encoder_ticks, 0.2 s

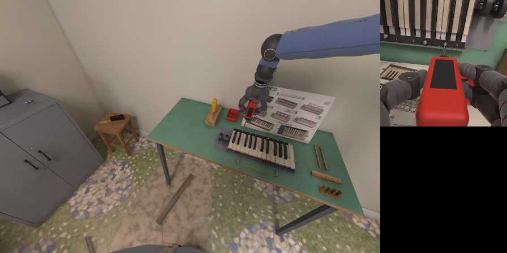R joints 116 32 -122 99 -67 9 75, 844 -208 201, 17 -3 -98, 18 98 0, 36, tips 0 -30 176, 15 28 177, -15 28 177. Torso joints 686. Base. Camera 133 3 703, 71 14 -69, 19 -98 -1
3365,2412,661,3179,1288,2146,2906,36,0,-30,176,15,28,177,-15,28,177,686,0,0,2048

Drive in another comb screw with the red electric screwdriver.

3373,2444,660,3190,1276,2145,2906,21,0,-4,167,15,6,170,-15,6,170,686,0,0,2048
